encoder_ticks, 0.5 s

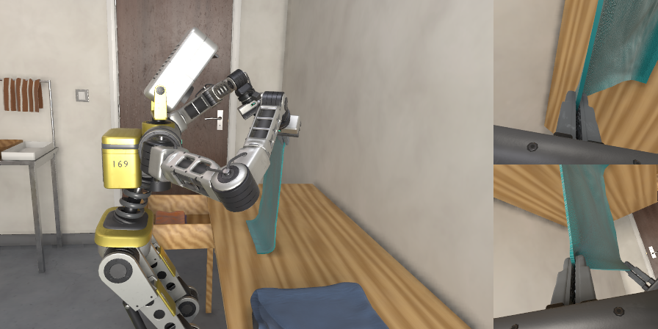R joints 83 58 -48 118 -77 71 2, 427 -121 1163, 39 70 -60, -87 49 0, 3. L joints 121 43 -82 117 90 -94 -19, 433 139 1164, 58 -2 -81, -81 3 -58, 3. Torso joints 376. Base. Camera 89 -1218 1363, 19 95 -24, 98 -19 5
2994,2711,1507,3386,1177,2851,2070,3,3428,2540,1111,3374,3071,975,1837,3,376,0,0,2048

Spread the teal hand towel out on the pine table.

2925,2677,1469,3298,1126,2801,1970,0,3362,2518,1042,3305,2985,1055,1796,0,376,0,0,2048
